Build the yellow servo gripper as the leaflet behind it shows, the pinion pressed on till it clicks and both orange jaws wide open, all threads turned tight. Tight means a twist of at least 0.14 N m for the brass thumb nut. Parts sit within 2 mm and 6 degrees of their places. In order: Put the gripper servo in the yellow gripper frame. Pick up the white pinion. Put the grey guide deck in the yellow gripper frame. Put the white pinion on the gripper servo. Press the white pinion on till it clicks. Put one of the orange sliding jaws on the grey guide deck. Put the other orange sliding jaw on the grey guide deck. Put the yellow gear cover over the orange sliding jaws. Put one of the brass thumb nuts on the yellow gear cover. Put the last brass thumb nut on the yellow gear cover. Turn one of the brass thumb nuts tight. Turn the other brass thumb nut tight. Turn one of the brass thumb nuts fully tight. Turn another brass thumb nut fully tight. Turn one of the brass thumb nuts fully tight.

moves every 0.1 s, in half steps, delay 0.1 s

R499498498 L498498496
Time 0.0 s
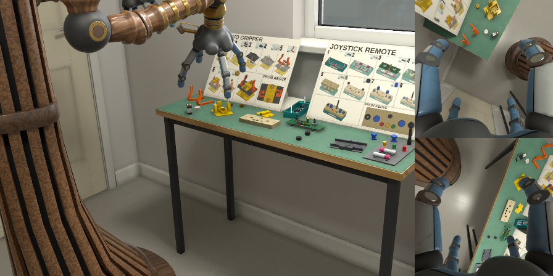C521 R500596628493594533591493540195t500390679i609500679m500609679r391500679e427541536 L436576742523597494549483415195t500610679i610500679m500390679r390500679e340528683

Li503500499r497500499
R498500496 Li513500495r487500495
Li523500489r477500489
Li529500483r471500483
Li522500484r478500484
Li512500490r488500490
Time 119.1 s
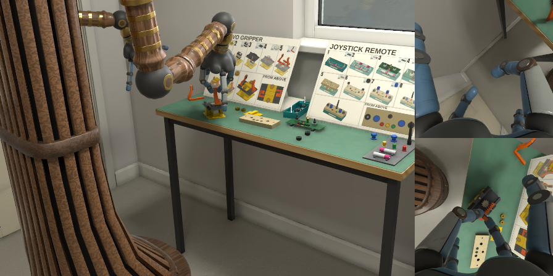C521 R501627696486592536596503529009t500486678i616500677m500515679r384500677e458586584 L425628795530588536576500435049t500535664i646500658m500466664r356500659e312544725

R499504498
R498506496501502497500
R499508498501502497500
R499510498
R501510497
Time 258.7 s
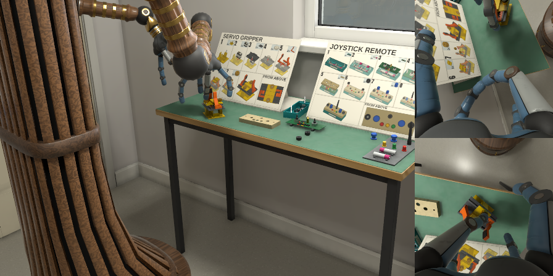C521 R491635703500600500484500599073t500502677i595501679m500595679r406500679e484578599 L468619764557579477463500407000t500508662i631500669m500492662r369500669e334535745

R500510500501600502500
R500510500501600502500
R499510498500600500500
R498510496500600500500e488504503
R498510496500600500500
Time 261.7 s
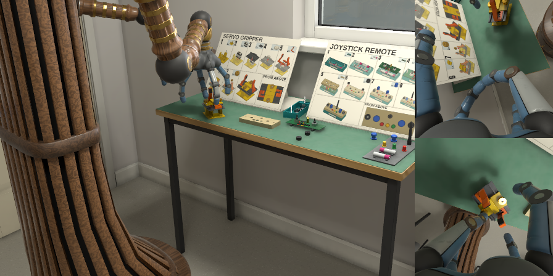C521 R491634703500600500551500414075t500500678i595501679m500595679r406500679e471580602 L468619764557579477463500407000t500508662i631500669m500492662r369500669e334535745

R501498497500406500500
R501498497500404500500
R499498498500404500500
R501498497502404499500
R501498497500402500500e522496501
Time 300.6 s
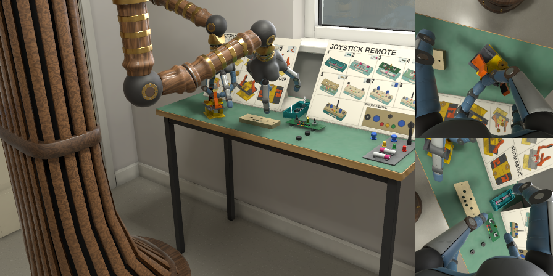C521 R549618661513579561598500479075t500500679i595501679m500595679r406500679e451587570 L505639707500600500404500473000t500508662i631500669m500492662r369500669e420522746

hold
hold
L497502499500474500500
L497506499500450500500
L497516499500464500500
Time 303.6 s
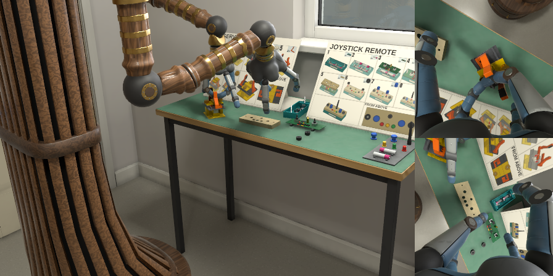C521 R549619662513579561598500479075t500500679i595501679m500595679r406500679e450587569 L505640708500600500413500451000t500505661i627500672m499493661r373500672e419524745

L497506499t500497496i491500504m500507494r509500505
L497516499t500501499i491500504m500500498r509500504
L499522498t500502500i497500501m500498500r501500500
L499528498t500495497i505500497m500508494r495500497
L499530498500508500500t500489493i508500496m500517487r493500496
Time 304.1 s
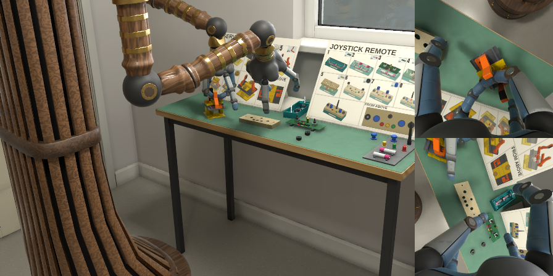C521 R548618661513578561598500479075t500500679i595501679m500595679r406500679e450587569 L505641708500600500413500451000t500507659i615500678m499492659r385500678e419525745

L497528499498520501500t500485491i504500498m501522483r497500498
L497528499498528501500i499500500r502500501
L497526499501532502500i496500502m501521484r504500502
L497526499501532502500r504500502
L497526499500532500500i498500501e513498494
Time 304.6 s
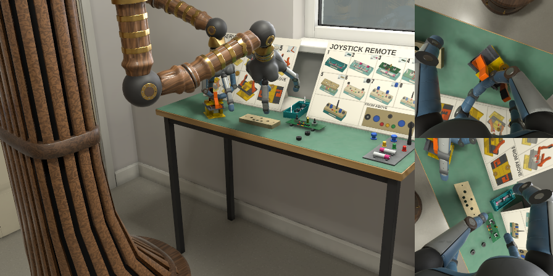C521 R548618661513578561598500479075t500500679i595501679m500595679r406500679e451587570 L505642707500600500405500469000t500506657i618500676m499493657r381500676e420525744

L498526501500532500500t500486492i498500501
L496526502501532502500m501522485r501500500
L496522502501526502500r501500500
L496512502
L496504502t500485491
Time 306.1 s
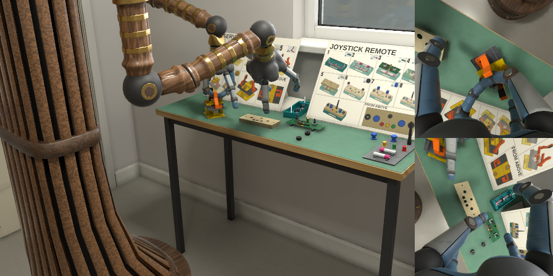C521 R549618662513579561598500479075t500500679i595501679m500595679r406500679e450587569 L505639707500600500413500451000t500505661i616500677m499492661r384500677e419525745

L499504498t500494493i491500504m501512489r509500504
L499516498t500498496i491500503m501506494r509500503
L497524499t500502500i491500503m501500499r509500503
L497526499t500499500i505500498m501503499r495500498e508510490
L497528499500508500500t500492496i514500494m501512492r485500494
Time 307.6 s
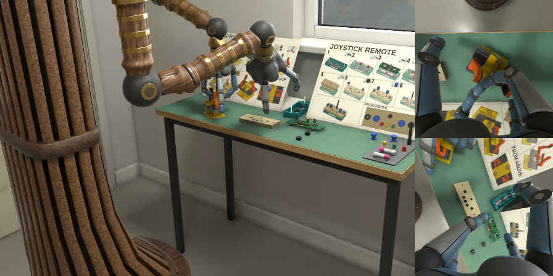C521 R549619661513578561598500479075t500500679i595501679m500595679r406500679e451587570 L505641707500600500400500498000t500505658i616500677m499493658r384500677e423521745

L498496505t500486490m501523482
L497490503500486500500e499496503
L497490499500460500500t500485488e494504501
L498492496500442500500t500485487m501523479e489516496
L497496497500438500500e489522494
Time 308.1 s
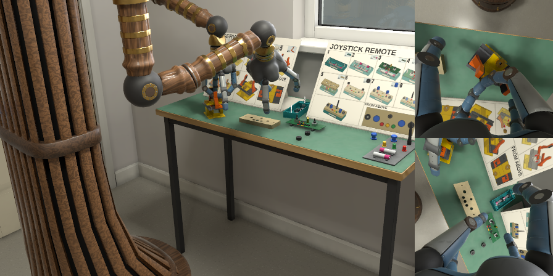C521 R549619662513579560598500479075t500500679i595501679m500595679r406500679e450587569 L505640707500600500402499478000t500505661i616500677m499493661r384500677e421521746

L497500499502452499500
L499500498502478499500
hold
Lt500486487
Lt500489490i493500503m501518484r508500503
L498506501t500494493i491500504m501512489r509500503
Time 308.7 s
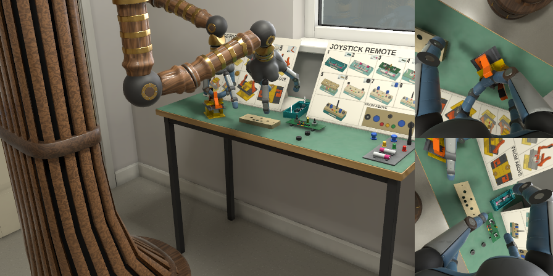C521 R549618662513579560598500479075t500500679i595501679m500595679r406500679e450587569 L505639707500600500413500451000t500505661i616500677m499493661r384500677e419524745

L498518501t500498496i491500503m501506494r509500503
L500524500t500502500i492500503m501500499r509500503
L500526500t500499500i505500498m501503499r494500498
L499530498499508498500t500492496i514500494m501512492r485500495
L497528499499520498500t500486491m501520484e508504494
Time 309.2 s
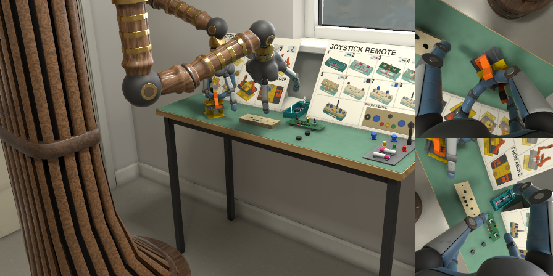C521 R548618661513578561598500479075t500500679i595501679m500595679r406500679e450587569 L505641708500600500413500452000t500507658i606500681m499493658r395500681e419526744

L498528501500528500500t500486491i506500497m501521484r494500497
L498526501501532502500t500486492r501500500
L499526503500532500500i498500501
L499526503500532500500i498500501r502500501
L499526503500532500500m501521485
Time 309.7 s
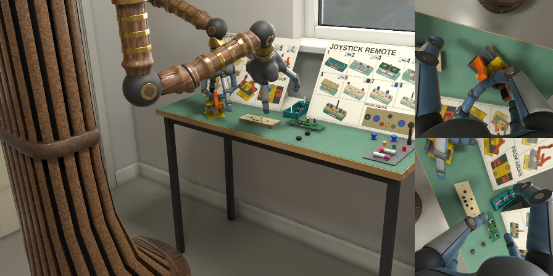C521 R548619661513578561598500479075t500500679i595501679m500595679r406500679e451587570 L505642707500600500403500475000t500506657i618500676m499493657r383500676e421523745

L499526503500532500500t500485492m501522485e512500492
L497522503500526500500e511498495
L497514503
L497504503m501522483
L497496503t500485490
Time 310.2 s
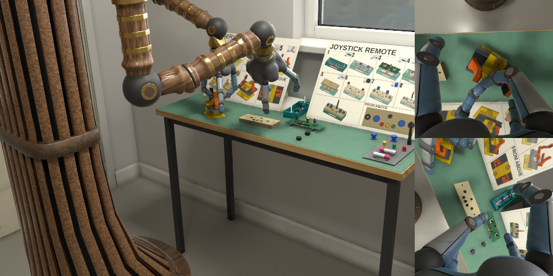C521 R549619661513579561598500479075t500500679i595501679m500595679r406500679e451587570 L505641707500600500400500498000t500506659i616500677m499493658r384500677e423521745

L499492503500488500500
L498492501500464500500t500485488m501523480
L497492497502446499500t500485487e492514497
L497496497502442499500e492514497
L499498498500456500500
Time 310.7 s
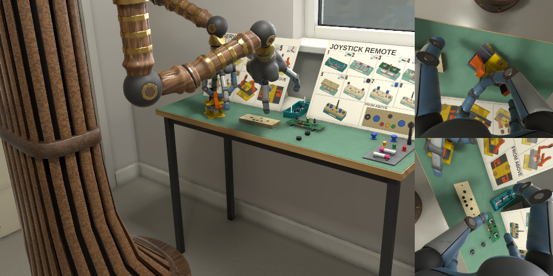C521 R549619662513579560598500479075t500500679i595501679m500595679r406500679e450587569 L505640708500600500404500474000t500505661i616500677m499492661r384500677e421522746

L500500500500480500500
hold
Lt500486487m501523479
Lt500490490i492500503m501518484r508500503
L497504499500502500500t500494493i491500504m501512489r509500504
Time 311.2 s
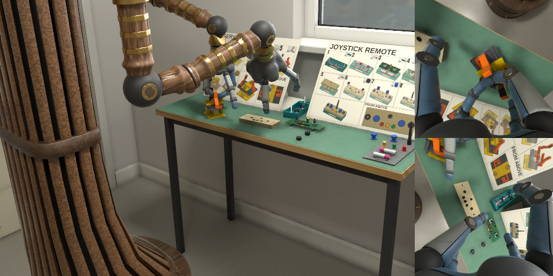C521 R549618662513579560598500479075t500500679i595501679m500595679r406500679e450587569 L505640708500600500411500455000t500505661i616500677m499493661r384500677e420524745

L497516497500506500500t500498496i491500503m501506494r509500503
L497524497499508498500t500502500i491500503m501500499r509500503
L497526499t500499500i505500498m501503499r495500498
L497528499500508500500t500492496i514500495m501512492r486500494
L497528499501520502500t500486492m501520485r485500494
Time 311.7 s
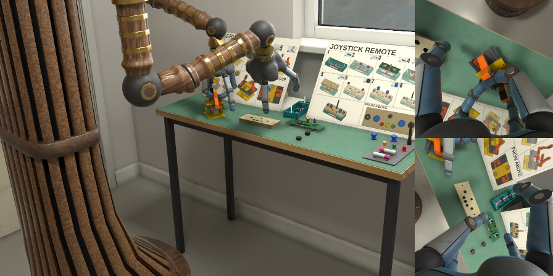C521 R548618661513578561598500479075t500500679i595501679m500595679r406500679e450587569 L505641708501600500409500459000t500507658i608500680m499492657r392500680e419525745

L497526499500528500500t500486492i506500497m501521485r493500497e515498493
L498526501500530500500i500500499r499500500e513498494
L498526501500530500500t500486492i498500501r502500501
L498526501500530500500m501521485
L496522502500524500500r502500501
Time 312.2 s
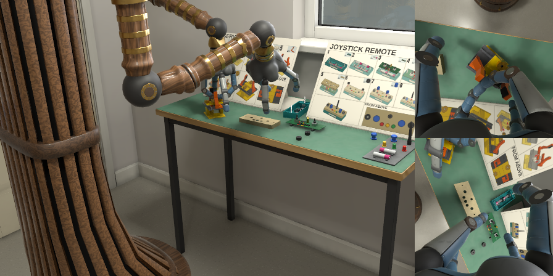C521 R548618661513578561598500479075t500500679i595501679m500595679r406500679e451587570 L505642707500600499401500484000t500506657i617500676m498493657r382500676e421522745

L496512502t500485492i499500501m502522485
L497504503i499500500
L499496503m501523483
L498492501502490499500t500485489m501523481e503494501
L498492501502468499500t500485487e500498500
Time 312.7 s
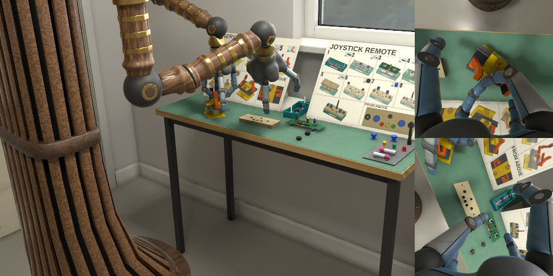C521 R549619662513579560598500479075t500500679i595501679m500595679r406500679e451587570 L506640708500600499400500490000t500505661i615500677m499493661r384500677e421521746

L497492499500454500500
L497496497500452500500
L497498497500464500500
L499500498500484500500
L500500500500496500500
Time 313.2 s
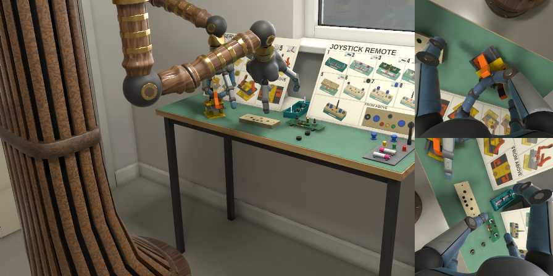C521 R549618661513579561598500479075t500500679i595501679m500595679r406500679e450587569 L505639708500600500411500455000t500505661i616500677m499493661r384500677e419524746

hold
Lt500489490i492500503m501519484r507500503
L499496498500504500500t500493493i491500504m501513489r509500504
L499494498500510500500t500497496i491500503m501507494r509500503
L497494499500516500500t500501499i491500503m501500498r508500503
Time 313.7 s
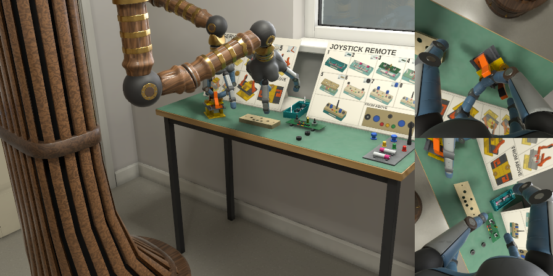C521 R549618662513579561598500479075t500500679i595501679m500595679r406500679e450587569 L505639708500600500410500457000t500506662i609500680m499493661r391500680e419524746

L495492498500524500500t500502500i504500498m501498500r496500498
L487490495500524500500i515500494r486500494e500484509
L474492490500516500500i520500492r481500492e490488511
L460494490500510500500t500494495i518500492m501509493r483500492e478494514
L452498487t500488490i509500495m501518484r491500495e472498515
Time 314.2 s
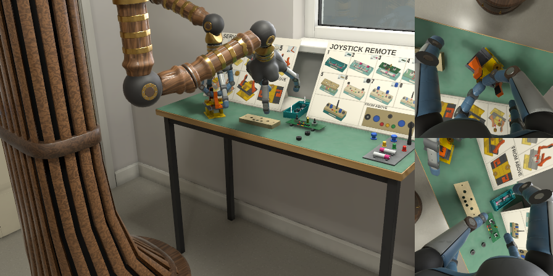C521 R549618661513579561598500479075t500500679i595501679m500595679r406500679e450587569 L501637706500600500404500474000t500509662i621500675m499491661r379500675e418521748

L455500488500496500500t500487489i496500502m501520482r503500501e472504511
L462502489500488500500t500492493i491500505m501513489r509500505e476508506
L477504493500480500500t500497496i491500504m501507494r509500504
L489508496500474500500t500501499i491500504m500501498r509500504
L497508499500474500500t500504502i492500504m500496502r509500504
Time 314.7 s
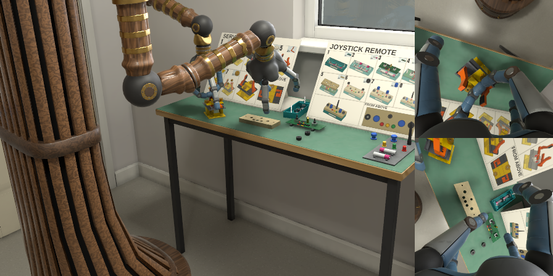C521 R549618661513579561598500479075t500500679i595501679m500595679r406500679e450587569 L492638704501600500407501464000t500507660i617500676m499493659r383500676e411522751

L499504498500480500500i501500500r499500500
L498502496500488500500i509500495r491500496
Lt500494496i514500493m500508494r486500493
Lt500486490i510500495m501518485r490500495
Lt500484487i501500499m501522480r499500499
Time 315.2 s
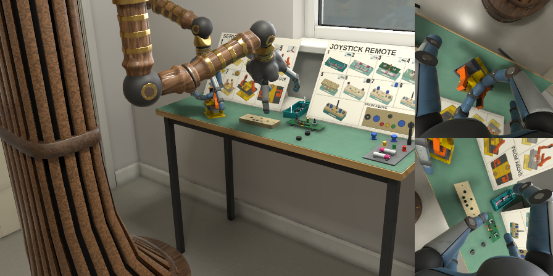C521 R549618662513579560598500479075t500500679i595501679m500595679r406500679e450587569 L492639704500600500412500452000t500508660i624500673m499492659r377500673e409525750

Lt500490492i491500504m500515488r509500504
Lt500495496m500509493
Lt500499499i491500504m500504497r509500504
Lt500503501i491500504m500497501r509500504
Lt500504501i496500502m500495502r503500502
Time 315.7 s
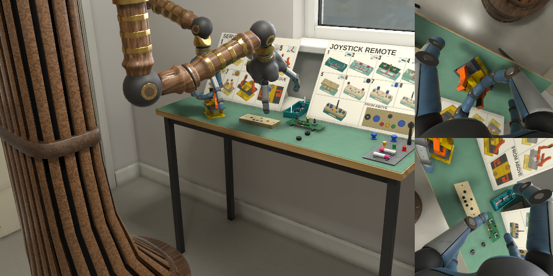C521 R549619662513579560598500479075t500500679i595501679m500595679r406500679e450587569 L492639704500600500412500452000t500507660i615500677m499492659r385500677e409525750

L500506500t500503501i507500497r493500497
L501518502t500498499i514500493m500503499r486500493
L500524500501498502500t500490493i514500493m500515489r487500493
L500526500t500484489i505500497m501523481r494500497e511510491
L497526499500508500500i497500502m500521484r502500501e510506493
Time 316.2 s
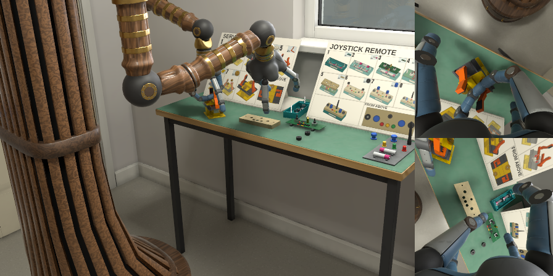C521 R548618661513578561598500479075t500500679i595501679m500595679r406500679e450587569 L492642704500600500413500451000t500507657i625500672m499493657r375500672e410526749

L497524499500522500500t500487493i493500504r507500504e511502495
L498524501500528500500i493500504r507500504e514498496
L498524501500530500500m501521486r506500503
L497524499500532500500t500486493i497500501
L497524499500532500500i498500501
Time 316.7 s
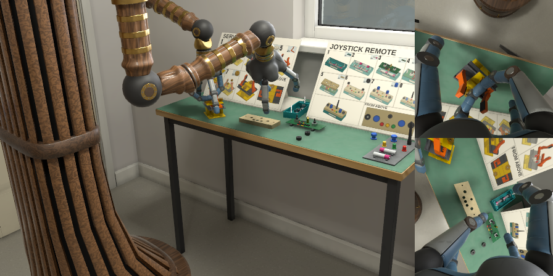C521 R548619661513578561598500479075t500500679i595501679m500595679r406500679e451587570 L492642704500600500404500472000t500506657i618500676m499493656r383500676e412523749

L497524499500532500500m501521485
L498526501501532502500i499500500m501522485r501500500
L498520501501524502500t500485492
L497512499500512500500
L497504499m501522483e503496501
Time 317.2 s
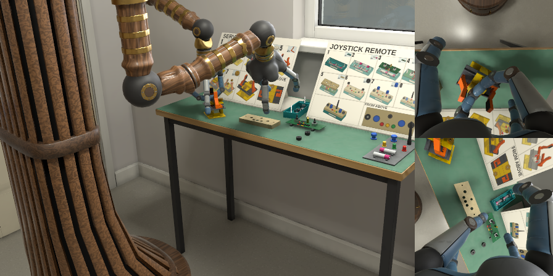C521 R548619661513579561598500479075t500500679i595501679m500595679r406500679e451587570 L492641704500600500400500498000t500505658i615500677m499493658r385500677e415520750

L498494501m501523482e503492501
L500490500500484500500t500486489e496502500
L499492498500458500500t500485487m501524479e488514499
L497494497500444500500e483522497
L497496499500438500500
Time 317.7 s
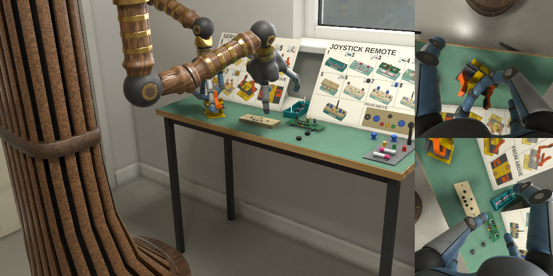C521 R549619662513579560598500479075t500500679i595501679m500595679r406500679e450587569 L492640704500600500403500477000t500505661i616500677m499492661r385500677e413520751

L497498499500452500500
L499500498500478500500
L499500498
Lt500487488i496500502m501521481r504500502
Lt500491491i491500503m501516486r509500503
